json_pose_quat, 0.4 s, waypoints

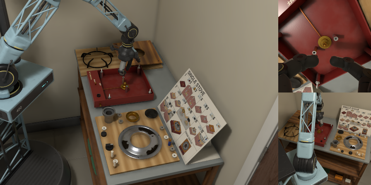R 472 511 137, 0 -1 -100, 1 100 -1, 22, tips 0 -24 158, 30 123 159, 0 21 160, -30 124 157. Base. Camera 999 -851 1247, -23 72 -65, 93 37 8
{"arm": {"position": [0.472, 0.511, 0.137], "rotation": [0.000, 0.006, 1.000, -0.004], "gripper": 0.022, "thumb": [0.000, -0.024, 0.158], "index": [0.030, 0.123, 0.159], "middle": [0.000, 0.021, 0.160], "ring": [-0.030, 0.124, 0.157]}, "base": [0.000, 0.000, 0.000]}

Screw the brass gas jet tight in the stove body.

{"arm": {"position": [0.472, 0.512, 0.044], "rotation": [0.001, 0.007, 1.000, -0.001], "thumb": [0.000, -0.025, 0.157], "index": [0.030, 0.125, 0.157], "ring": [-0.030, 0.124, 0.158]}}
